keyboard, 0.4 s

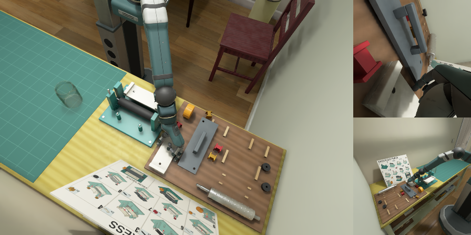R 32 765 238, -34 86 -37, 73 -1 -69, 53, tips 15 1 124, 15 93 125, 6 43 74. Base. Camera 790, 8 89 45, 100 -9 0

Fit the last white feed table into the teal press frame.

> s1 x6 thumb 0 1 0 index 0 -10 0
